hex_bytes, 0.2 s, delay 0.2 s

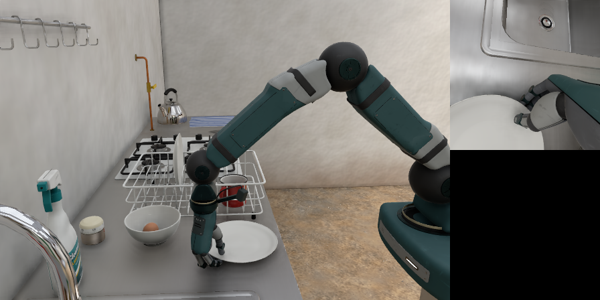R -22 502 737, 36 80 47, -50 60 -63, 8, tips 15 40 124, 24 64 125, 6 63 125. Camera 1435, 0 30 95, 100 2 0

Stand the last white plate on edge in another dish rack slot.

800800800800800800FFF82D93F7517E07517C27F37627B4
